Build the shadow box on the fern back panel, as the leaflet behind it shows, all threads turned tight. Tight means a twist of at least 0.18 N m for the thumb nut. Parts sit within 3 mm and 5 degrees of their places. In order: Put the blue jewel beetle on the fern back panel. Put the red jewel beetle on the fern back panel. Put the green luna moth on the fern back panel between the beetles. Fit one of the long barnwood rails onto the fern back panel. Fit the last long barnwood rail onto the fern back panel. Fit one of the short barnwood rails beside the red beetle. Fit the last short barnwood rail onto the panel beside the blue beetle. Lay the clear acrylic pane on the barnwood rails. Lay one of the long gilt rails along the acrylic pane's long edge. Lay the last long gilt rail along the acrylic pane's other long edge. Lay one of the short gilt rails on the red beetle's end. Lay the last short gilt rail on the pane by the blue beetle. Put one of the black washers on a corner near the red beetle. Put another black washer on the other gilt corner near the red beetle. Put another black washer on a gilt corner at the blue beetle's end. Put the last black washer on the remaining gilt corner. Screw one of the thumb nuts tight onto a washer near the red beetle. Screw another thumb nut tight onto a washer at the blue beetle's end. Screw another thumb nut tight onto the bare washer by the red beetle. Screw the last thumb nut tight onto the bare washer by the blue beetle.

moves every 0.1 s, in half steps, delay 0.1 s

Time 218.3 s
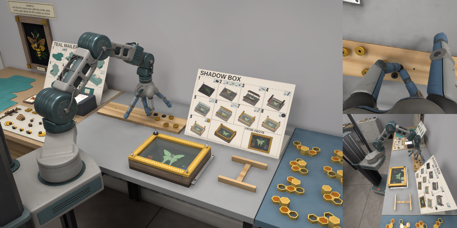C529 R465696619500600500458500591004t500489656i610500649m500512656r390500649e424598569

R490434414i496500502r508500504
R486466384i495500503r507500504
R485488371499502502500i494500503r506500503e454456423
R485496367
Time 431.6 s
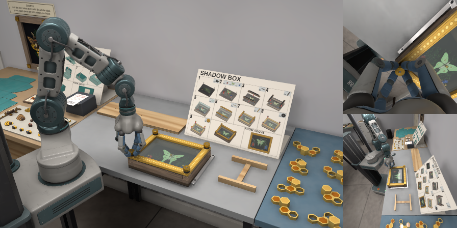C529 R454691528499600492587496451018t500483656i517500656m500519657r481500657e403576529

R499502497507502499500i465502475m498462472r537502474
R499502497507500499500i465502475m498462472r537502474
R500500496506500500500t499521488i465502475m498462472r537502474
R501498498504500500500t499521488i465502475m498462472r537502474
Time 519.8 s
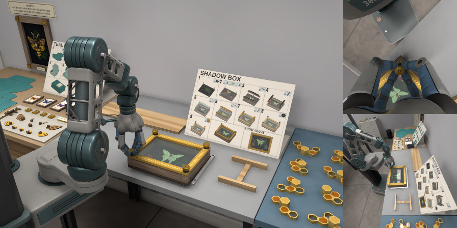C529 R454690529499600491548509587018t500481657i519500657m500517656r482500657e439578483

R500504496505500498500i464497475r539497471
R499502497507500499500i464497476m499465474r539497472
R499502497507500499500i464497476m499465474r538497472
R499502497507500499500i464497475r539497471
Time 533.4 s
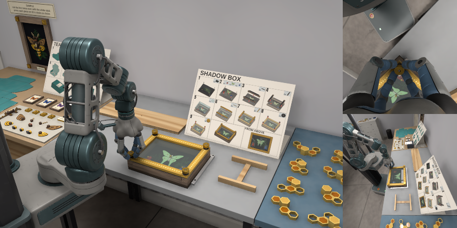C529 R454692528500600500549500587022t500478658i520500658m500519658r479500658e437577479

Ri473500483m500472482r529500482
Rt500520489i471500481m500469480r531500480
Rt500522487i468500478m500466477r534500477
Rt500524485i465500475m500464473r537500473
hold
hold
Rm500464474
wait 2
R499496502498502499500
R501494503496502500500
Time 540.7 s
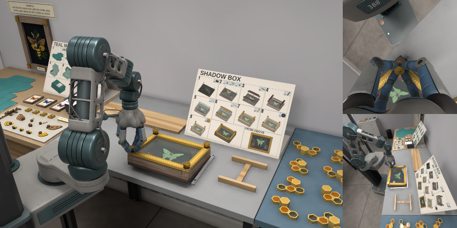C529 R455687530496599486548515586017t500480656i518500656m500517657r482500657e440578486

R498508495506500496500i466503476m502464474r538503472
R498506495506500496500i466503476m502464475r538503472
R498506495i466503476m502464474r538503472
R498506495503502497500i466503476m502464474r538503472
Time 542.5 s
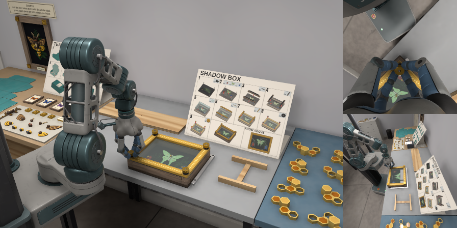C529 R454691528500600497549503587017t500480656i518500656m500517657r482500657e437577480

R504482506486500503500i466504475m502464474r538503471
R504482506488500504500i465504476m502464474r538503472
R503488503i466504476m502464474r538503472
R502494501496500500500i466504476m502464475r538503472
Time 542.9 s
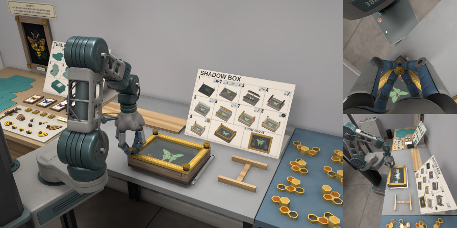C529 R455689529497599488548512587017t500480656i518500656m500517657r482500657e439578484

R500496500i466504476m502464475r538503472
Ri466504476m502465476r538503472
Ri466504476m502466476r538503471
R503490503495500502500i466504476m502466476r538504471
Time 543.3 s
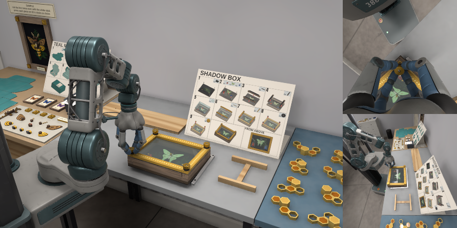C529 R455688529498599487548512587017t500480656i518500656m500517657r482500657e439578484

R507470514484500508500i466504476m502465476r538504472
R514454525475502514500i466504476m502465476r538504472
R516452530472502515500i466504476m502465475r538504471
R514458525476500512500i466504475m502464474r538504471
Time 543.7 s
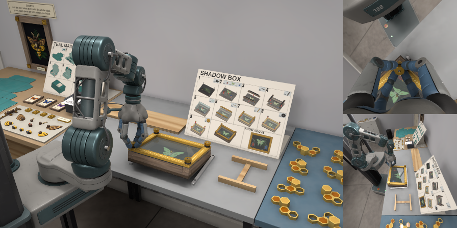C529 R456682532491597476548526584017t500480656i518500656m500517657r482500657e443579489

R509474515484500508500i466504476m502464474r538504471
R504488506i466504476m502464475r538504472
Ri466504476m502465476r538504472
Ri466504476m502465476r538504472
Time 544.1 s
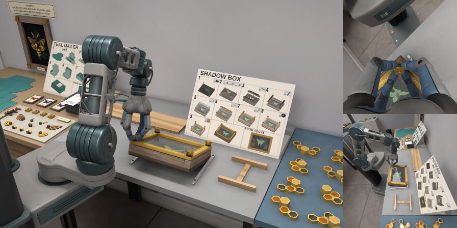C529 R458678535486593467546536581017t500480656i518500656m500517657r482500657e447581497

Ri466504476m502465476r538504472
Ri466504475m502465475r538504471
Ri466504476m502465475r538504471
R497500497503500499500i466504476m502465475r538504471
R496504494506500496500i466504476m502465475r538504471
R495508491507500494500i466504476m502465475r538504471
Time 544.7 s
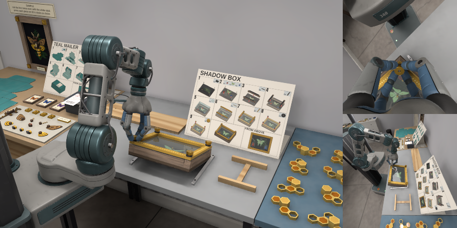C529 R458678535486594468546535582017t500480656i518500656m500517657r482500657e447581496

R495508491506500496500i466504476m502464475r538504472
R495508491506500496500i466504476m502465475r538504471
R496508490508500497500i466504476m502465475r538504471
R495510491506502496500i466504476m502465476r538504471
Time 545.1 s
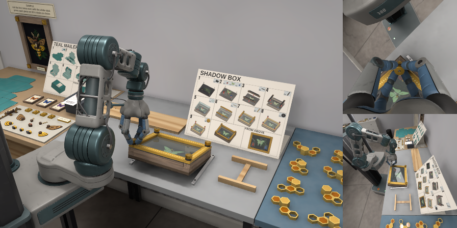C529 R457681533490596473547529584017t500480656i518500656m500517657r482500657e445580493

R496508494506502496500t501523487i466504476m502465475r538504471
R498506495503500497500i466504476m502466476r538504471
R498502495503500497500i466504476m502466476r538504471
R499502497i466504476m502465476r538504471
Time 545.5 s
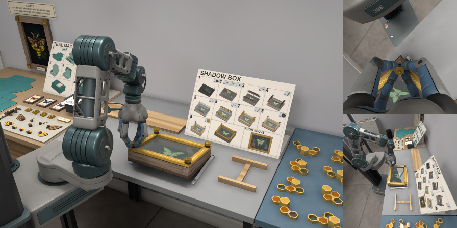C529 R456684532492597478548523585017t500480656i518500656m500517657r482500657e443579490

R499500497503500499500i466504476m502465475r538504471
Ri466504476m503465476r538504471
R500496500i465504476m503465475r538504471
Ri466504476m503464475r538504471
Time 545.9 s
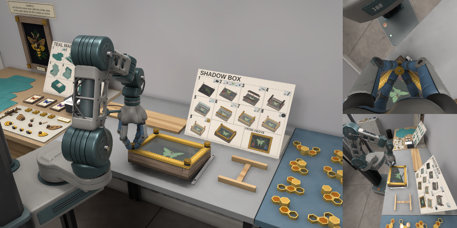C529 R456685531493598480548521585017t500480656i518500656m500517657r482500657e442578488

Ri466504476m503464474r538504471
Ri466504476m503464475r538504471
R500498500i466504476m503465475r538504471
R499500497501500498500i465504476m503465475r538504471
Ri465504476m503465475r538504471
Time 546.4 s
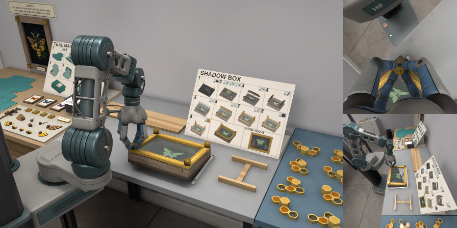C529 R456685531493598480548521585017t500480656i518500656m500517657r482500657e442578488

Ri466504476m503465475r538504471
Rt501523487i466504476m503465475r538504471
Rt501523487i466504476m503465475r538504471
Rt501523487i466504476m503465475r538504471
R500498500t501523487i466504476m503465475r538504471
R500500500501500498500t501523487i466504476m503465475r538504471
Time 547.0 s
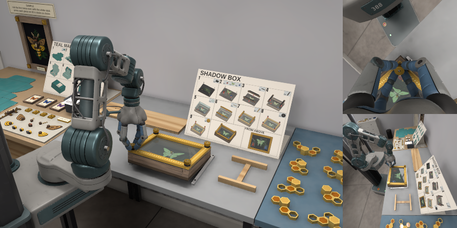C529 R455685531494598481548520586017t500480656i518500656m500517657r482500657e442578488

Ri466505476m503465475r538504471
Ri466505476m503465475r538504471
R501496498i466505476m503464474r538504471
Ri466505476m503464474r538504471
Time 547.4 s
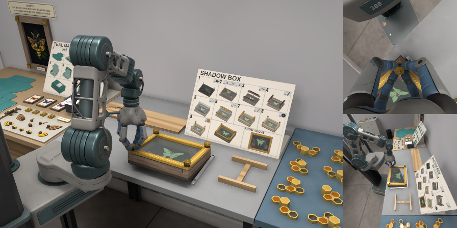C529 R455685531495598482548519586017t500480656i518500656m500517657r482500657e441578487

Ri466505476m503465475r538504471
Ri466505476m503465475r538504471
R500498500500502500500i466505476m503465475r538504471
R499500497503502499500i466505476m503465475r538504471
R499502497i466505476m503465475r538504471
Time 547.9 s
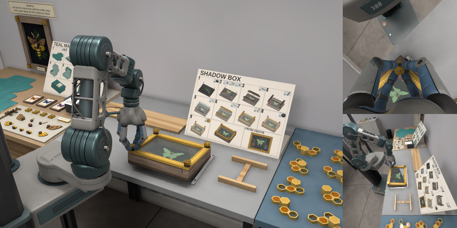C529 R455686531494598482548519586017t500480656i518500656m500517657r482500657e441578487

R499502497503500497500i466505476m503465475r538504471
R497504497503500497500i466505476m503465475r538504471
R498504495503500497500t501523487i466505477m503465475r538504471
R498504495503500497500t501523487i466505476m503465475r538505471e491504490
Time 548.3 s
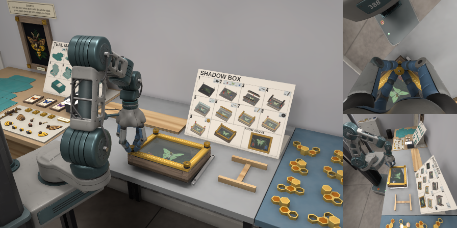C529 R455687530496599485548515586017t500480656i518500656m500517657r482500657e440578486

R499504497503500497500i466505476m503465475r538505471e489504489
R499502497i466505476m503465475r538505471
Rt501523487i466505476m503465476r538505471
Rt501523487i466505477m503465476r538505471
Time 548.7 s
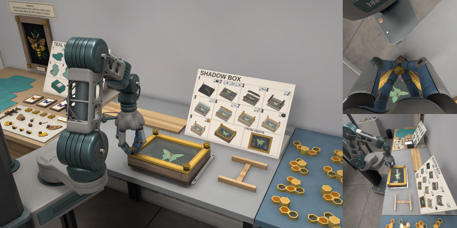C529 R455689529498599487548512587017t500480656i518500656m500517657r482500657e439578484

Ri466505476m503466476r538505471
Ri466505476m503466476r538505471
Rt501523487i466505477m503465476r538505471
R500496500500500500500t501523487i466505477m503465476r538505471
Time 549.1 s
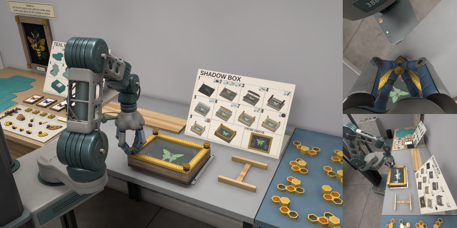C529 R455689529498599487548512587017t500480657i518500656m500517657r482500657e439578484

R501498498t501523487i466505477m503465476r538505471
R499502497503500499500i466505476m503465475r538505471
R497504497503500497500i466505476m503465475r538505471
R497504497503500497500t501523486i466505476m503465475r538505471
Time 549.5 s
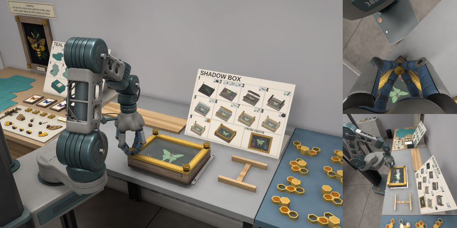C529 R454689529498599489548510587017t500480657i518500656m500517657r482500657e439578484

R499502497503500497500i465505476m503465475r538505471
R499502497503502499500t501522487i465505476m503465476r538505471
R499502497503502499500t501522487i466505477m503465475r538505471
R499502497503500499500t501522487i466505476m503465475r538505471
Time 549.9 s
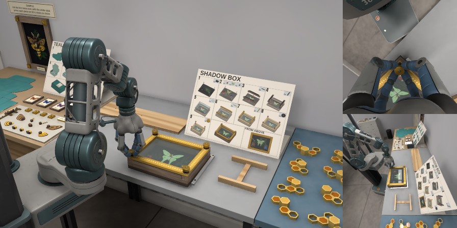C529 R454691528500600492549507587017t500480656i518500656m500517657r482500657e438578482

R499500497505500498500t501523487i466505477m503465476r538505471
R499500497504500500500t501522487i466505476m503464475r538505471
R501500498506500500500t501522487i466505476m503463474r538505471
R501500498506500500500t501522487i465505476m503463474r538505471
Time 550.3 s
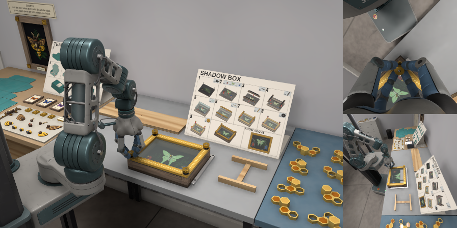C529 R454692528500600496549504587017t500480656i518500656m500517657r482500657e437578481

Rt501522487i466505477m503464474r538505471
Ri466505476m503464474r538505471
Rt501522487i465505476m503464474r538505471
Rt501522487i465505476m503464474r538505471
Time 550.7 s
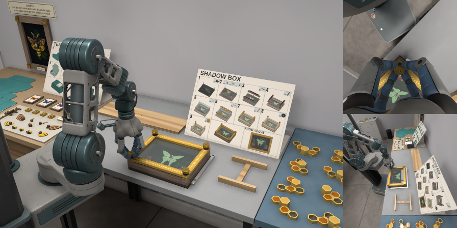C529 R454692528500600498549501587017t500480656i518500656m500517657r482500657e437577479

Rt501521488i466503477m503465476r537503473
R500500500t500511495i483503491m502482490r519503489
Rt500499500i501500500m500501500r499500500
Rt500498500i502500500m500502500r498500500
Rt500496500i504500500m500504500r496500500
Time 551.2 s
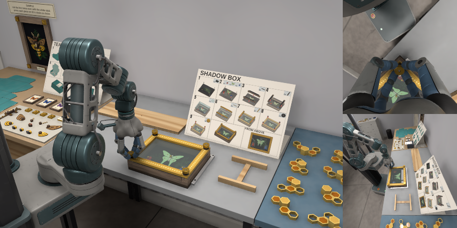C529 R454692528500600498549501587019t500479657i519500657m500518657r481500657e437577480

Rt500488500i512500500m500514500r487500500
Rt500475500i527500500m500527500r474500500
Rt500481500i522500500m500523500r479500500
Rt500489500i514500500m500516500
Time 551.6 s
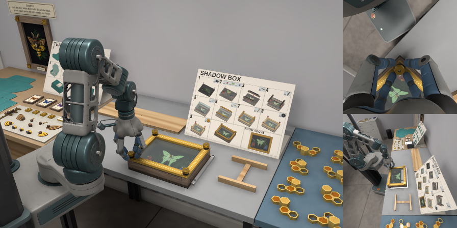C529 R454692528500600498549501587045t500467657i531500657m500530657r469500658e437577480

Ri504500500m500509499
Rm500503500
Rm500501500
Rm500498500
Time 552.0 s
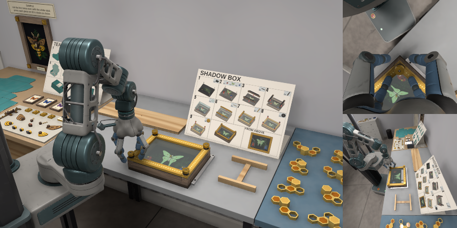C529 R454692528500600498549501587072t500456657i545500657m500547657r456500657e437577480

R502488501503498499500
R507468503503496499500
R532460506500480500500
R568470513499458502500
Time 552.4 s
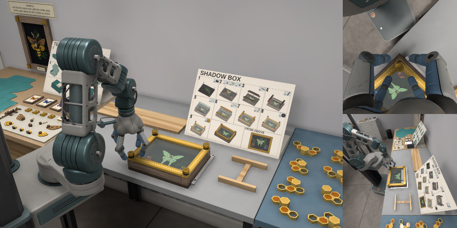C529 R455688528501600499546500589071t500456657i545500657m500545657r456500657e436577477

R595486517499444502500
R604494516500438500500
R604496516500438500500
R599498516501440498500
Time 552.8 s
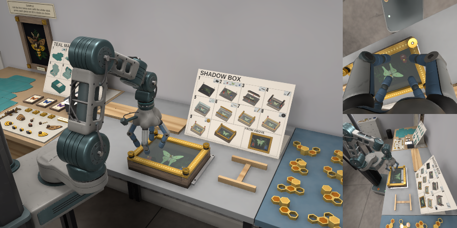C529 R474685532500600499507501600070t500456657i545500657m500545657r456500657e443578481

R583500514501450498500
R560500511501464498500
R536500506501478498500
hold
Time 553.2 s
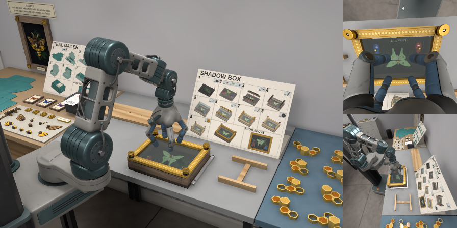C529 R491685534500600500473500596070t500456657i545500657m500545657r455500657e453581487

hold
hold
R499496502
R500482500
